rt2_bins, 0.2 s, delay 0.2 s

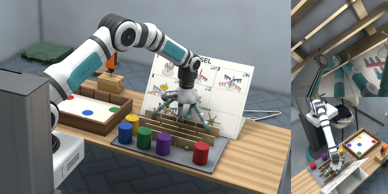R 664 -288 380, 0 0 -100, 100 -5 0, 3, tips 0 -9 147, 111 -36 130, 7 8 147, -6 8 148, -111 -36 130. Camera -841 -644 1257, 84 29 -46, 35 -93 6

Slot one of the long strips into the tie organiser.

0 129 128 146 128 128 128 255 128 128 128 125 129 131 128 128 128 128 128 128 131 129 131
